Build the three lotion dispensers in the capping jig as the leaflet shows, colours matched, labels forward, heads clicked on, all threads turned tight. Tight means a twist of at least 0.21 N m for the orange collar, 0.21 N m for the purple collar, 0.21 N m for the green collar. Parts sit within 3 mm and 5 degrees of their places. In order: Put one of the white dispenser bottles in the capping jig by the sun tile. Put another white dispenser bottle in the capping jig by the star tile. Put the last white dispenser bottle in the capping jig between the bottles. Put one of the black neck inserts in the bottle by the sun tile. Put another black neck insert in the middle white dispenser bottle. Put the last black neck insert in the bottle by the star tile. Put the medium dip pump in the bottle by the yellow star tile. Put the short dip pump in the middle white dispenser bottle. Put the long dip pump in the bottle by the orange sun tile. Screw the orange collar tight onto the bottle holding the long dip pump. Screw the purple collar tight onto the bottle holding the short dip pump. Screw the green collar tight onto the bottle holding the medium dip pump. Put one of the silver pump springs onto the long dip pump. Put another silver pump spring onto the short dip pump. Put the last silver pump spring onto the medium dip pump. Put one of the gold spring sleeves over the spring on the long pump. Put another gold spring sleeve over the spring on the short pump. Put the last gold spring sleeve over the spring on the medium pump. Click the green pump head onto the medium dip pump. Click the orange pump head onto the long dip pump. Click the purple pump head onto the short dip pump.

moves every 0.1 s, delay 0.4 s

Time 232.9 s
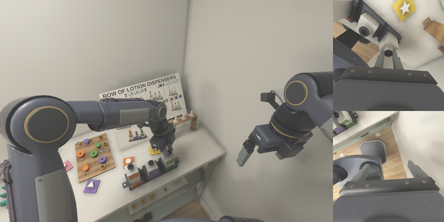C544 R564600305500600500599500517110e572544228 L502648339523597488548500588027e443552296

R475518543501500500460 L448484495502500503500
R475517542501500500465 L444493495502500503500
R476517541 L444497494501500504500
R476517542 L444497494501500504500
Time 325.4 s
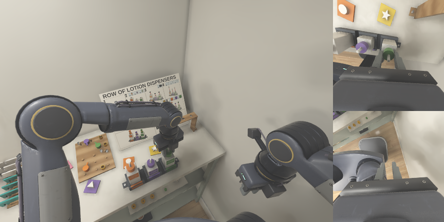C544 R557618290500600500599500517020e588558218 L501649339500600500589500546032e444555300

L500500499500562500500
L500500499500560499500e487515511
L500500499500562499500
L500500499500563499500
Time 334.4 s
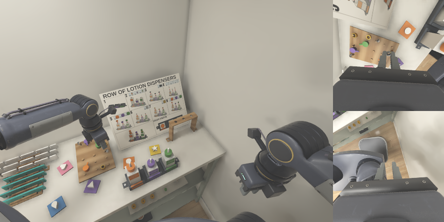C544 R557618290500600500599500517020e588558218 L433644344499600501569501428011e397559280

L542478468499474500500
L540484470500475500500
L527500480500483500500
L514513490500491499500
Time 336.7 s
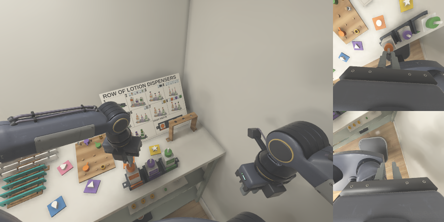C544 R557618290500600500599500517020e588558218 L465633321500600500599500487011e411545271

L500504500
L500504499
L500504499
L500505499
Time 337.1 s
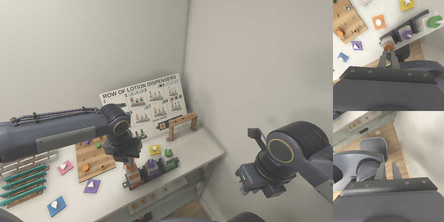C544 R557618290500600500599500517020e588558218 L465634321500600500599500487011e411546272

L500505499
L499505499
L499505499
L500505500
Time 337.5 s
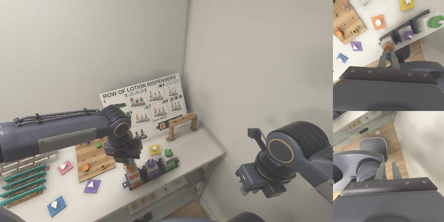C544 R557618290500600500599500517020e588558218 L465636321500600501599500487011e411546273

L500504500
L500503499
hold
hold
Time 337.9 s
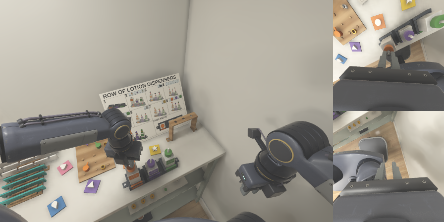C544 R557618290500600500599500517020e588558218 L465639320500600500599500487011e411547274

L500500500
hold
L500500500500500500511
hold
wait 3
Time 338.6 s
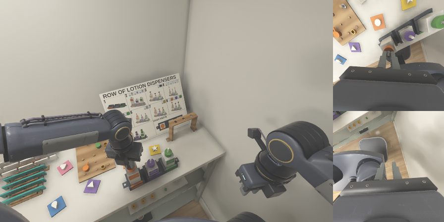C544 R557618290500600500599500517020e588558218 L465640321500600500599500487011e411547275

hold
L499493499
L499482499
L492475504500498500500
L479476511500495500500
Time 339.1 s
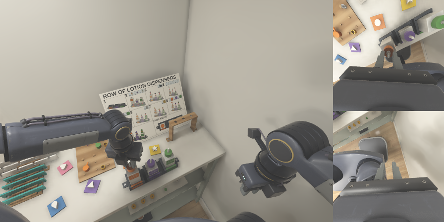C544 R557618290500600500599500517020e588558218 L465640321500600500599500487022e411547275

L466488519500492500500
L460505522500490500500
L458517524500489500500
L458521524500489500500
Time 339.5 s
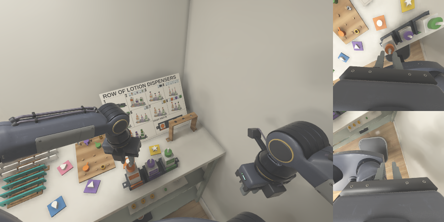C544 R557618290500600500599500517020e588558218 L463633322500600500599500489022e411546271

L458520524500490501500
L458520524500490501500e486514513
L457520524500490500500
L458520524500489500500
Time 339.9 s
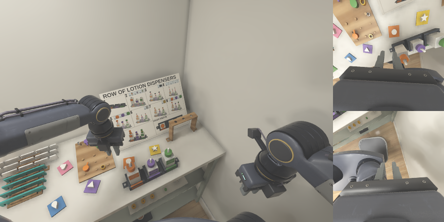C544 R557618290500600500599500517020e588558218 L449634330500600500600500501022e408547270

L458519524501489500500
L459520524501490500500
L458520523501490501500
L458520524500490501500
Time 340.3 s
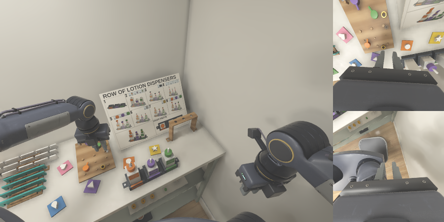C544 R557618290500600500599500517020e588558218 L431643340500600500599500516022e403552275

L459519524500490500500
L459520524500489500500e487527518
L457520524501489501500
L459519523501490501500
